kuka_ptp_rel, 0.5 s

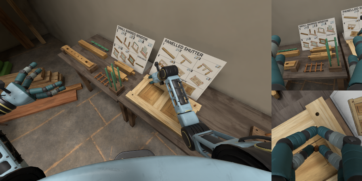R joints 18 6 -9 91 12 -76 85, 592 -180 107, 52 14 -84, 26 -97 0, 0, tips 19 -5 131, 19 8 131, -19 10 131, -19 -12 131. L joints -11 12 44 129 -87 74 -154, 437 317 361, 80 -60 -7, -60 -76 -25, 112, tips 19 66 131, 19 -66 131, -19 -66 131, -19 66 131. Torso joints 789. Base. Camera 125 -6 677, 56 -6 -83, -10 -100 0

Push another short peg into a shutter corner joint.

R: PTP_REL {A1 0.66, A2 -0.17, A3 -0.01, A4 -1.10, A5 -0.03, A6 0.38, A7 -0.13}
L: PTP_REL {A1 0.04, A2 0.03, A3 -0.04, A4 -0.07, A5 -0.03, A6 -0.01, A7 -0.01}
